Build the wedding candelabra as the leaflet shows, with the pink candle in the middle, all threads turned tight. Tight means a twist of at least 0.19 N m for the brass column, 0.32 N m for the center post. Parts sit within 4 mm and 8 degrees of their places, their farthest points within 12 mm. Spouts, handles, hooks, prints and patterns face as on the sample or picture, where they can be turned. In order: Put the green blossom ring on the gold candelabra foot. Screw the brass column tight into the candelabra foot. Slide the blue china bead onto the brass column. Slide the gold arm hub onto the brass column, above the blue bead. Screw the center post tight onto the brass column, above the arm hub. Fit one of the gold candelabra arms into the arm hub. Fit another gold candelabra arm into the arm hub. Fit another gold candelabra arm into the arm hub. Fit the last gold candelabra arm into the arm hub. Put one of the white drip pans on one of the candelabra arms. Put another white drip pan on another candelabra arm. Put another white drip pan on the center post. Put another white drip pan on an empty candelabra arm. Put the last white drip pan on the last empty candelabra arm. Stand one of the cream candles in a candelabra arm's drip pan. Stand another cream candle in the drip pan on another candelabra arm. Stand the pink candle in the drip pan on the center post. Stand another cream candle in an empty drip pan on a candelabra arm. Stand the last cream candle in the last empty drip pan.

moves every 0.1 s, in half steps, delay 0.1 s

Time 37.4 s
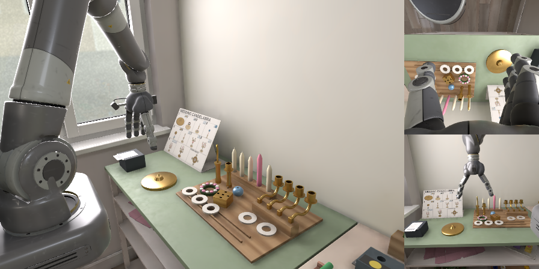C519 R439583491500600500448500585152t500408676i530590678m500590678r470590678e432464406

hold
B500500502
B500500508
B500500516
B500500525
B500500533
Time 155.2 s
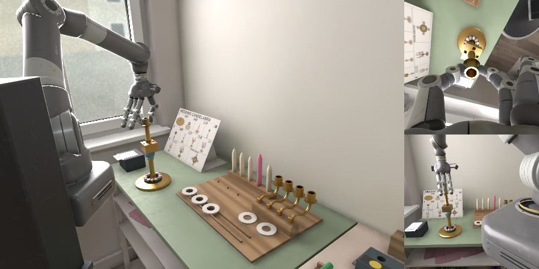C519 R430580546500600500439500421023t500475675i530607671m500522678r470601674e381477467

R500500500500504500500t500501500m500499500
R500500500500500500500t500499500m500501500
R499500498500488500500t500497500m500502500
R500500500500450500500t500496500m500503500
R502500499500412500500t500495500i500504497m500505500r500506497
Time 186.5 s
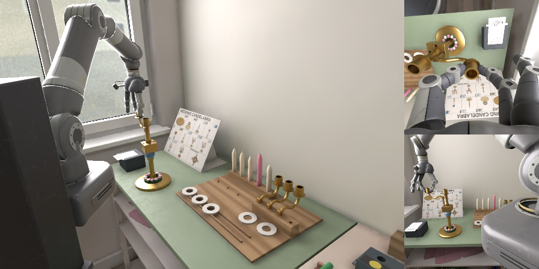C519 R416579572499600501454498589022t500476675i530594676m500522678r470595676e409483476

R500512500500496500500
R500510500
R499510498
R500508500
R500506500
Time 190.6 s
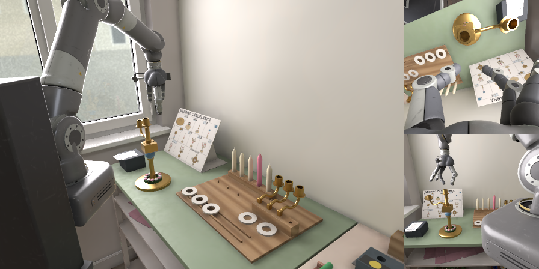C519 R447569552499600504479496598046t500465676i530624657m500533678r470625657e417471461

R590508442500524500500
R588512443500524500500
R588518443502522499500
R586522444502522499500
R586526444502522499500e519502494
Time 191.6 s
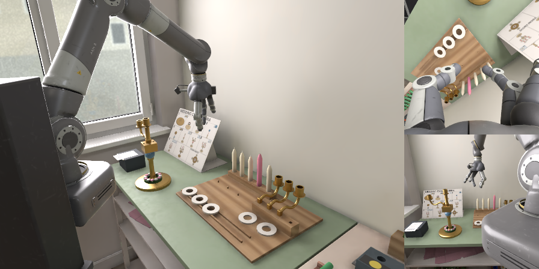C519 R496581521501600506523494597046t500465676i530624657m500533678r470625657e431470453

R585534445502522499500
R585532445502522499500
R585532445502522499500
R585532445500522497500
R585534445500522497500
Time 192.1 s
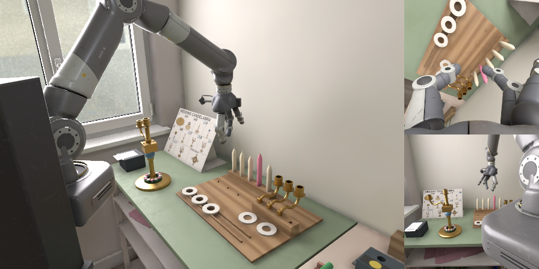C519 R519590505503600507543493590046t500465676i530624657m500533678r470625657e442475454

R585534445502522499500
R584532444502522499500
R585532445500522497500
R583532447502522496500
R583534447503522497500
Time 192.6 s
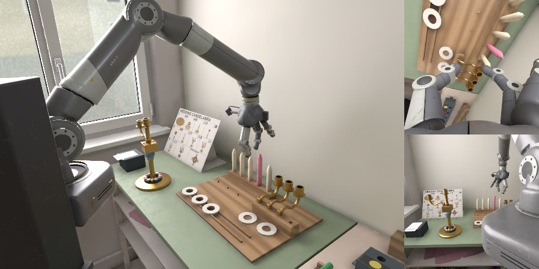C519 R543600490505600506561492579046t500465676i530624657m500533678r470625657e456484454

R585532443502522499500
R585532445500522497500
R583534447500522497500
R582536445500522497500
R578540449502520496500
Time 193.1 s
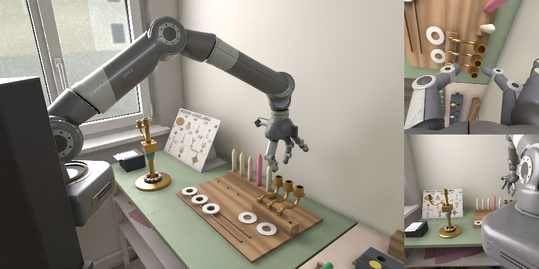C519 R566609475507600505576491564046t500465676i530624657m500533678r470625657e472498451

R567542458503518497500
R545538472502512499500
R524530485500506497500
R507516496
hold
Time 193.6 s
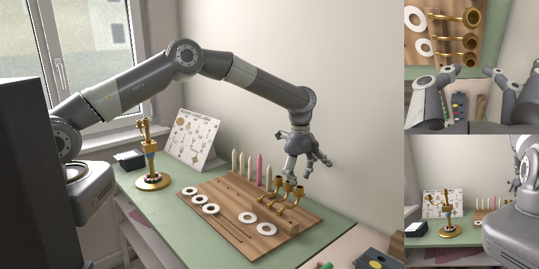C519 R579619467509599505583490554046t500465676i530624657m500533678r470625657e483513448

hold
hold
hold
R500516500
R500532500501502502500
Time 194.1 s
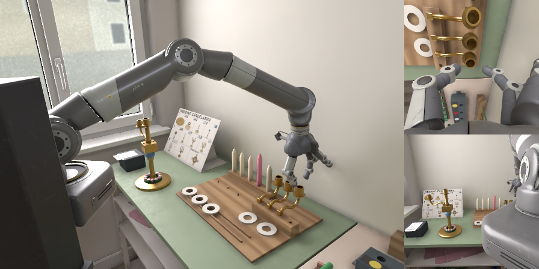C519 R579619467509599505583489555046t500465676i530624657m500533678r470625657e483513448

R500540500
R502538499
R500532500
R500524500
hold
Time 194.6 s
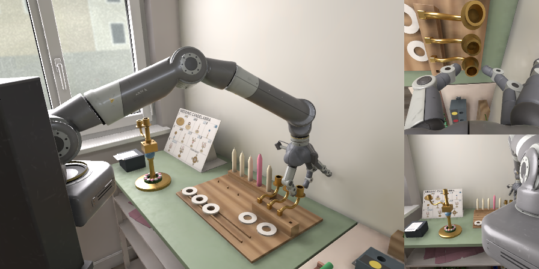C519 R580629467508599506584490554046t500465676i530624657m500533678r470625657e485518448

R500502500
hold
Rt500504500m500496500
Rt500505500
Rt500505500m500496500
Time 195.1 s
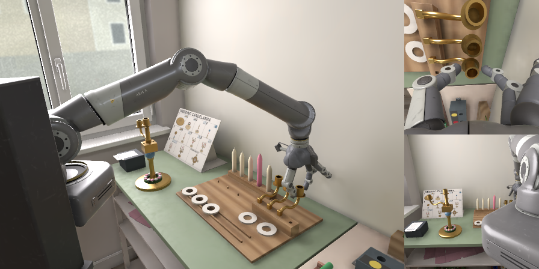C519 R580630467509599506584490554042t500466676i530624657m500532678r470625657e486519448

Rt500505500m500496500
Rt500505500m500496500
Rt500505500m500496500
Rt500505500m500496500
Rt500500499m500496500
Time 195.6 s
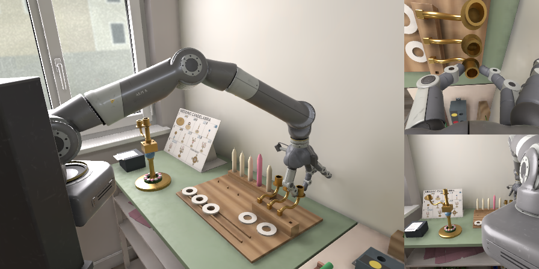C519 R580630467509599506584490554029t500473676i530624657m500526678r470625657e486519448

Rt500499500m500496501
Rt500506498m500493498
Rt500519494i500495504m500476490r500497503
Rt500530487i500493506m500461479r500493506
Rt500532485i500492506m500457475r500491508
Rt500532485i500492506m500456475r500492506
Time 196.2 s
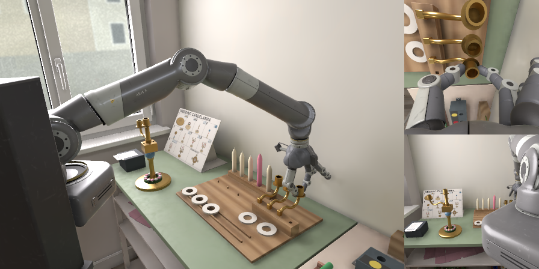C519 R579630467509599506584490554023t500476675i530619662m500522677r470620661e486519448

Ri500492506r500492506
Rt500531486i500492505r500494504
Ri500492505r500498501
R500496500i500492505
R500486500i500492505r500503498
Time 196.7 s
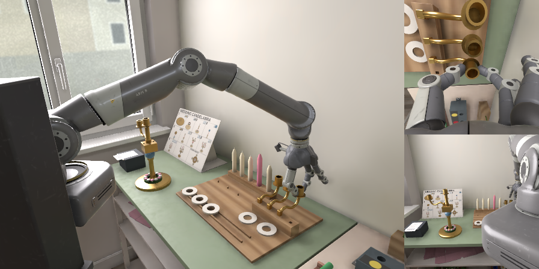C519 R579630467509599505584490554023t500476675i530607670m500522677r470605672e486519448

R501474502i500492505
R501468502
R503470500
R502468499
R500466500
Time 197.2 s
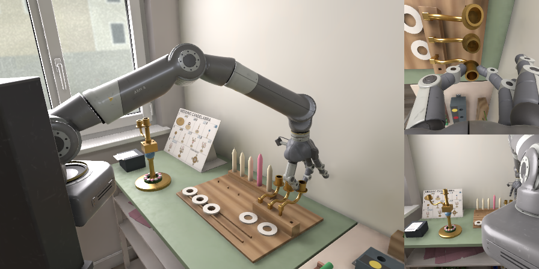C519 R580624467509599506584490554020t500477675i530598676m500520677r470605672e485516448

R494464502500498500500
R484462506500494500500
R459454514500480500500
R433448523500468500500e451426508
R417448529500460500500
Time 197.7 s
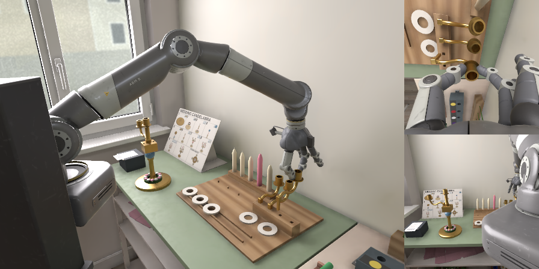C519 R574613469509599507577489562020t500477675i530598676m500520677r470605672e480507447

R408452531498456501500
R408458531498454501500
R407460530498454501500
R405460534498454501500
R407458533498454501500
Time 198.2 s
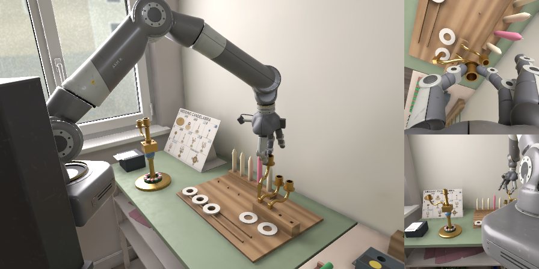C519 R549601478506599510545488589018t500478675i530598676m500520677r470605672e464486446

R407458533500454503500
R407460533500454503500
R407460533498454501500
R407460533498454501500
R407460533497454503500
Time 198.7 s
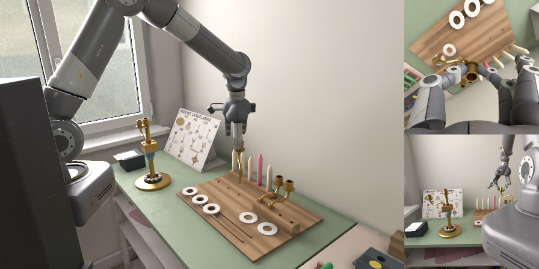C519 R523590487502599512502488599018t500478675i530598676m500520677r470605672e448472440

R408460534500454503500
R407460535500454503500
R407458533498456501500
R407458533498456501500
R408460534498454501500
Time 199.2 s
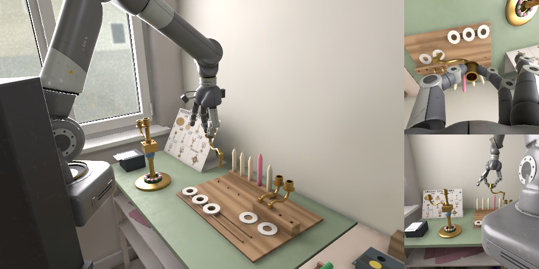C519 R497579496497599511460489591018t500478675i530598676m500520677r470605672e434463434

R408460534498454501500
R408460534498454501500
R405458534500454503500
R408458534500454503500
R408460534498454501500
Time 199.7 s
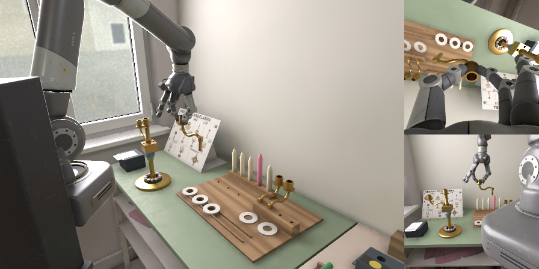C519 R471568505492599508425489565018t500478675i530598676m500520677r470605672e422459429

R408460534498456501500
R408460534498456501500
R408460534501454502500
R407460533501454502500
R407460533498456501500
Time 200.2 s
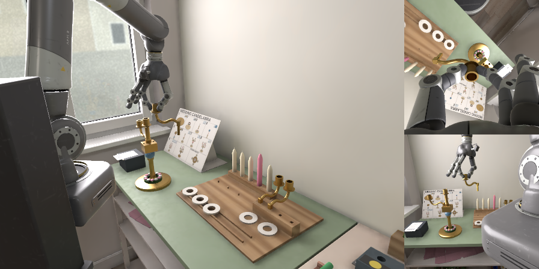C519 R446557514489599504404489527018t500478675i530598676m500520677r470605672e415457426

R408460534498456501500
R408460534498454501500
R408462534500454500500
R405466534501454502500
R405486534501454502500
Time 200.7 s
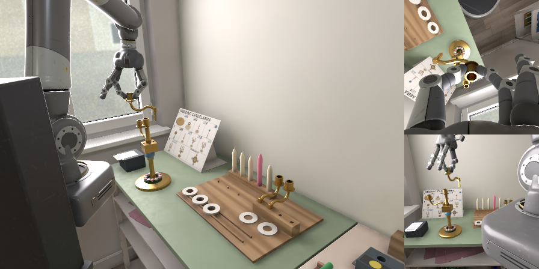C519 R420546523489599498402489483018t500478675i530598676m500520677r470606672e411457429

R410514533500456500500
R431552525500468500500
R458582515500480503500
R481598506501490502500
R497602503
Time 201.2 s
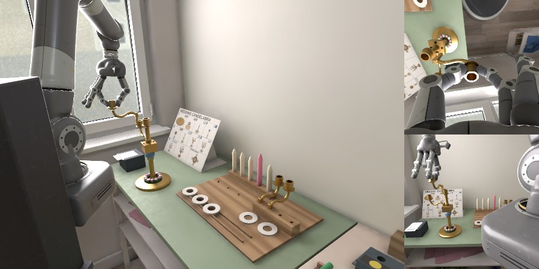C519 R401558530490599494412488454018t500478675i530598676m500520677r470606672e412460439

R503588500
R508568501
R517544504
R519526507
R514512507
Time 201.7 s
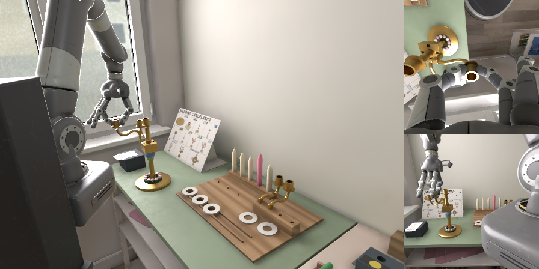C519 R403578531490599494412488454018t500478675i530598676m500520677r470606672e415463447

R505502503500500500500
R503498500
hold
hold
hold
hold
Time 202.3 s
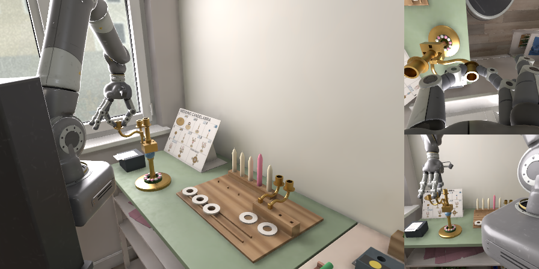C519 R404579531490599494412488454018t500478675i530598676m500520677r470606672e416464448

hold
R498494494504500499500
R494492490509502498500
R495490485513502497500
R501492486515502495500
R506500492510502497500
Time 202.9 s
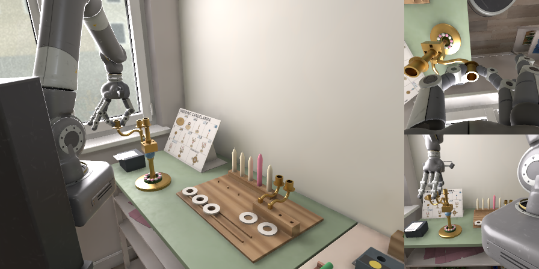C519 R403577529491600501411493454018t500478675i530598676m500520677r470606672e414462443

R508506501504500499500
R507506505
hold
R502498499502500499500
hold
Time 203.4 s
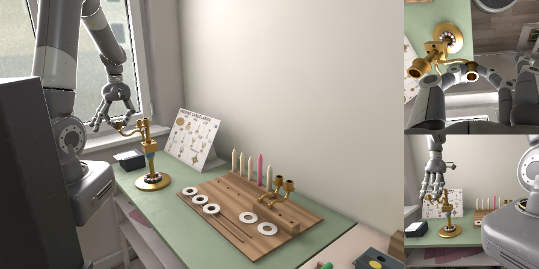C519 R405578529492600505411495454018t500478675i530598676m500520677r470606672e413461440

hold
hold
R500506500
R500512500501498502500
R500514500
R500512500
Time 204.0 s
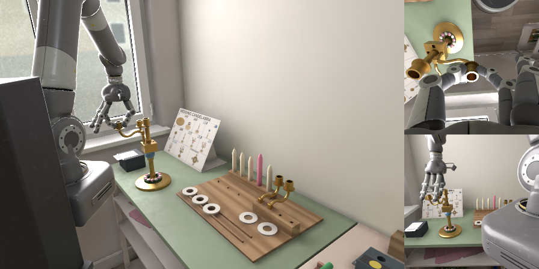C519 R405580529492600505412496454018t500478675i530598676m500520677r470606672e413461441

R500510500
R500508500
hold
hold
hold
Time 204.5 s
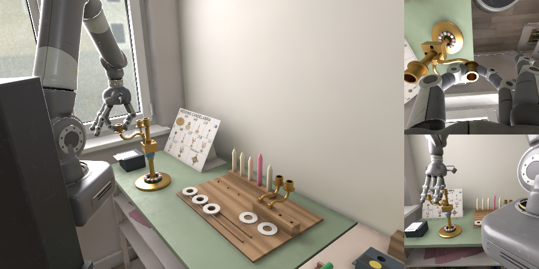C519 R405582529492600506412495453018t500478675i530598676m500520677r470606672e414461442

hold
R500510500
R500522500
R500526500
R500524500
R502520499
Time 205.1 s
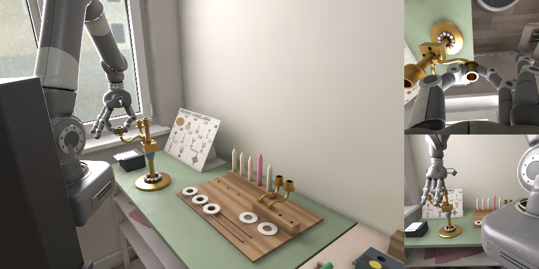C519 R405586529492600505412495453018t500478675i530598676m500520677r470606672e415462444

R502514499t500522491i500501499m500467484r500502499
R500508500t500508498i500500499m500488496r500501500
Rt500499500i500500501m500501500
Rt500498500i500500501m500502500
Rt500497500m500502500
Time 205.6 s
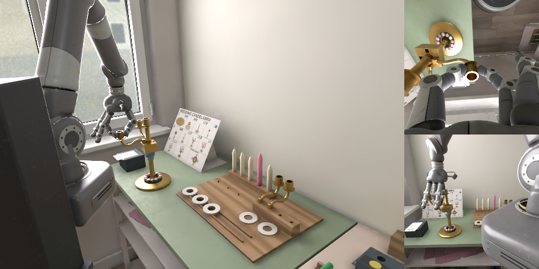C519 R405590529492600506412495453021t500477675i530599675m500522677r470606671e415463446

Rt500496500i500502499m500502500
Rt500492500i500510494m500508500r500509494
Rt500492500i500519488m500508500r500507495
Ri500523484r500513490
Rr500508494
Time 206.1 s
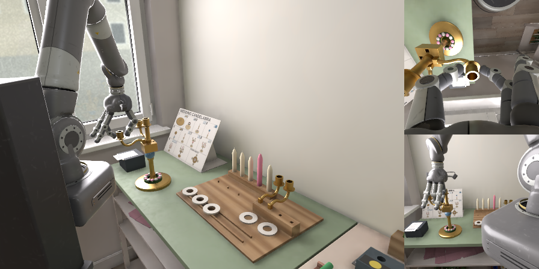C519 R405590529492600506412496453036t500470675i530604673m500529677r470610669e415463446

Ri500510492r500508494
hold
Ri500505496m500500501r500505496
Rr500505495
Ri500503497r500505495
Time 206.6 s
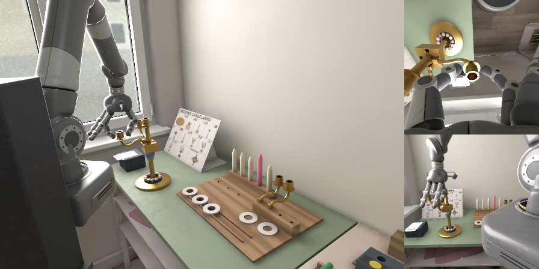C519 R405590529492600506412496453042t500467675i530622660m500532678r470619662e415463446

R500496500i500503497r500505496
R500478500r500505496
R503458497500502500500t500498501i500504496m500501500
R518442493500510500500r500503497
R538438489500520500500
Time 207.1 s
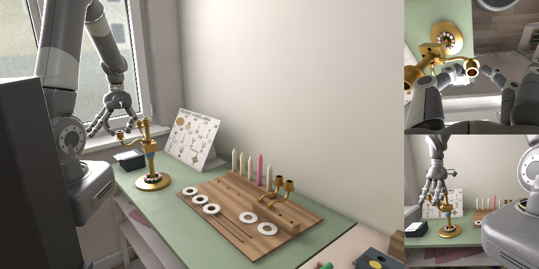C519 R405585529492600506411496454042t500466675i530622660m500532678r470623659e415462443

R567456480497534500500t500499500
R592478471497546500500
R602492468498552501500
R602498468498554501500
R602502468497554500500
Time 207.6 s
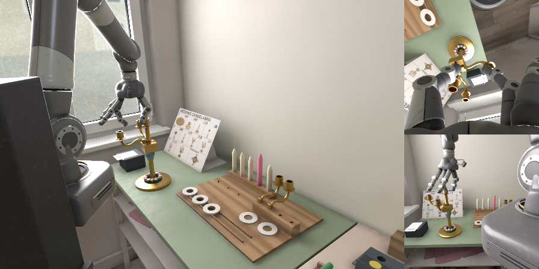C519 R425575523494600507401495487045t500465676i530622659m500533678r470624657e414458433

R600504469497552500500
R602508468498552501500
R602510468498552501500
R602516468497552500500
R597520469499552498500
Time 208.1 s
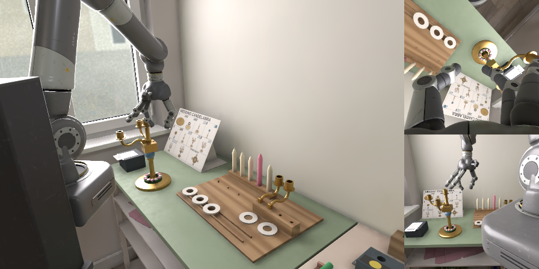C519 R453577514496600508408493538045t500465676i530622659m500533678r470624657e418459432

R597524469500552500500
R597524469500550500500
R600528469500550500500
R599532471500550500500
R596532470500550500500
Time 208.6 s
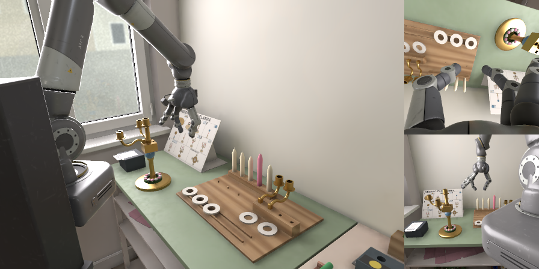C519 R480583506499600509437493577045t500465676i530622659m500533678r470624657e427462436

R596530470500550500500
R595532469501550502500
R595532469501550502500
R596532470500550500500
R596532470502550499500
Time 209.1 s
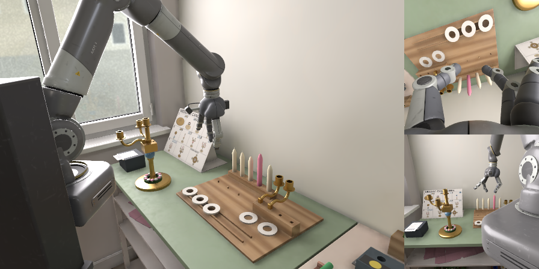C519 R507592498501600508481492598045t500465676i530622660m500533678r470624657e440469443

R596532470502550499500
R597530469503550500500
R596532470503550500500
R596532470502550499500
R596532473502550499500
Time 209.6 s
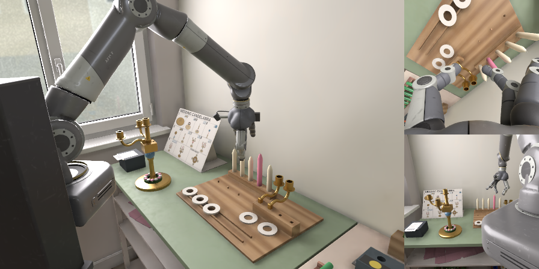C519 R534601489504600508529491595045t500465676i530622660m500533678r470624657e455480449

R596532470502550499500
R596532470502548499500
R594534472502548499500
R587538475503546497500
R575540477503540497500
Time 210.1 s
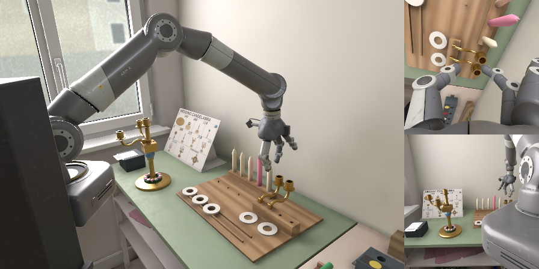C519 R561610481507600506570491571045t500465676i530622660m500533678r470624657e471498453

R551536485503526497500
R528530492502514499500
R509516498
R501504502
hold
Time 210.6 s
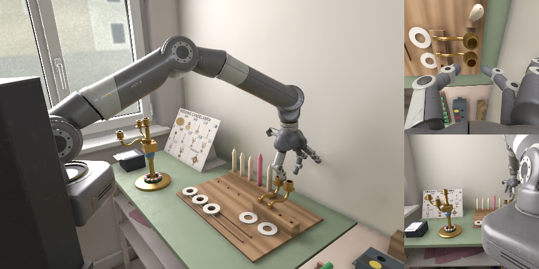C519 R573619477508600505584490553045t500465676i530622660m500533678r470624657e479511453

hold
R501516502
R501532502500498500500
R501542502
R501540502
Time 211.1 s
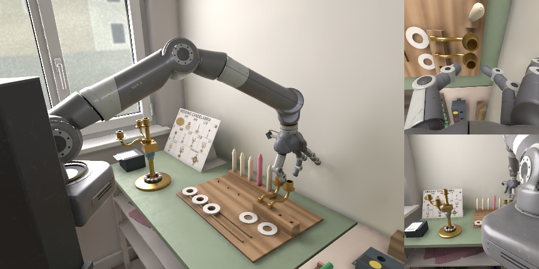C519 R573622478508599505584490554045t500465676i530622660m500533678r470624657e480513453

R500532500
R500522500
R502510499
hold
hold
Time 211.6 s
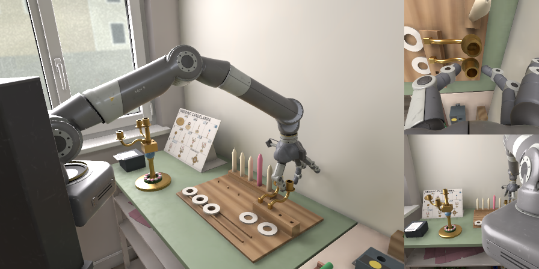C519 R574630478508599505583490554045t500465676i530622660m500533678r470624657e482517453

Rt500505500i500503497m500495500
Rm500494500
Rt500505500m500494500
Rt500505500m500494500
Rt500505500m500494500
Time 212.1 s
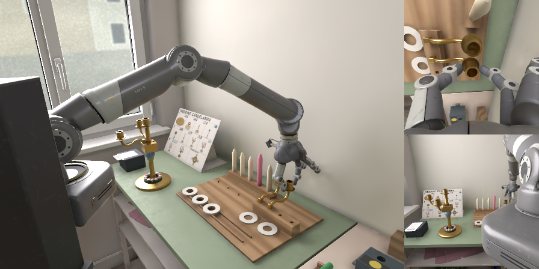C519 R574630478509599506583490554034t500469676i530621660m500527678r470624657e482517453

Rt500505500m500494500
Rt500505500m500494500
Rt500506498i500503497m500490496r500499501
Rt500517494i500500499m500473488r500494505
Rt500528487i500497503m500458476r500493506
Rt500531485i500494505m500455473r500492506
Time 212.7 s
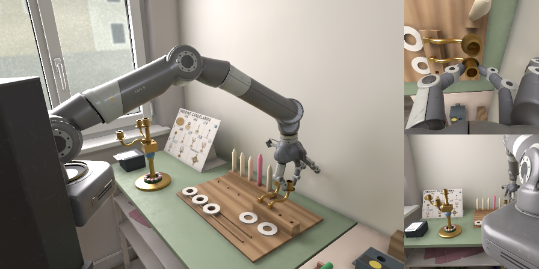C519 R574630478508599505583490554024t500474676i530620662m500522678r470623659e482517453

R500500500t500531486i500494505m500454474r500492506
Ri500493505r500492506
Ri500495504r500492505
Ri500496503r500492505
R500496500r500492505
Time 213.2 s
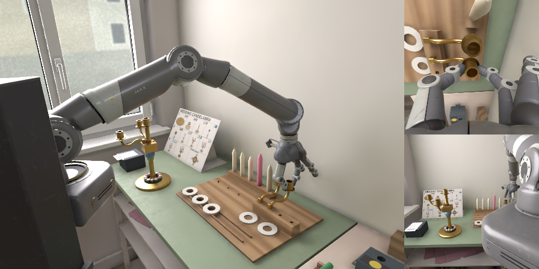C519 R574630478508600505583490554023t500475675i530611668m500521678r470610668e482517453

R500488500r500492505
R500476500r500492504
R501468502
R501466502r500496502
R500468500r500496502
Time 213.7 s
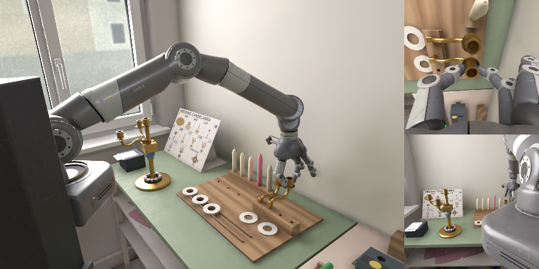C519 R574626478509599506583490554022t500475675i530608670m500521678r470598675e481515453

R498468501
R495464504
R486460512
R462456527500500500500
R438454545500502500500
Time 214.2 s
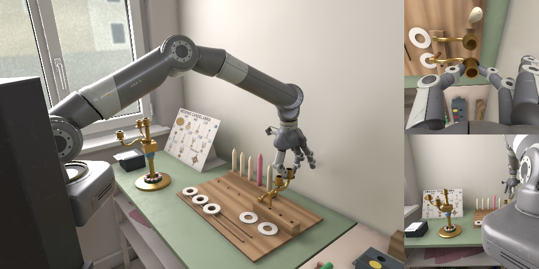C519 R573617479509599506583490554022t500475675i530608670m500521678r470595677e478509453

R423456555
R420462558500502500500
R419466559
R417468560498502501500
R417468560498502501500
